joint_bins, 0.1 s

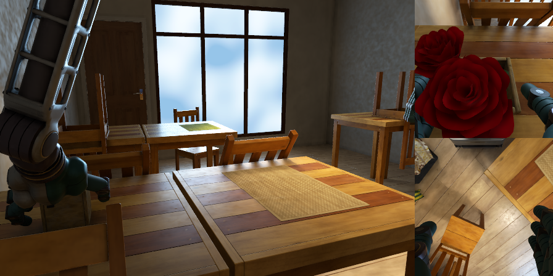R joints -28 52 -12 78 -11 58 -63, 751 59 1051, 0 0 -100, 0 100 0, 202, tips 0 -119 232, 37 116 235, 0 116 235, -37 116 235. L joints 87 42 -16 101 -65 -52 118, 120 1003 855, 54 55 -64, 71 -70 0, 159, tips 0 96 232, 37 -92 235, 0 -92 235, -37 -92 235. Torso joints 147. Camera -341 334 1157, 87 45 -19, 46 -89 -2

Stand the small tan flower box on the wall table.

128 128 128 128 128 128 128 255 128 128 128 128 128 128 128 128 128 128 128 128 129 126 127 131 127 127 127 203 128 128 128 128 128 128 128 128 128 128 128 128 128
